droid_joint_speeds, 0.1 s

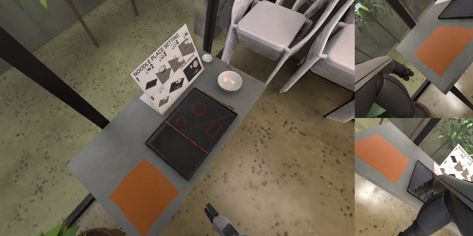R joints 14 22 -3 142 19 -109 20, 399 -251 964, 0 0 -100, 100 0 0, 96, tips 15 -12 123, 21 106 124, 4 106 125. L joints 76 34 -83 129 37 -98 89, 425 90 967, 0 0 -100, -100 0 0, 96, tips 15 12 123, 21 -106 124, 4 -106 125. Torso joints 326. Base. Camera 553 -239 1681, 35 -21 -91, -63 -77 -6

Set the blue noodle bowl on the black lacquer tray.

[0.01, -0.01, -0.02, 0.02, -0.02, -0.02, 0.01, 0.00, 0.000, 0.000, 0.000, 0.000, 0.000, 0.000, 0.000, 0.000, 0.000, 0.00, 0.02, 0.00, 0.02, 0.00, 0.00, 0.00, 0.00, 0.000, 0.000, 0.000, 0.000, 0.000, 0.000, 0.000, 0.000, 0.000, 0.000, 0.092, -0.229, 0.13]
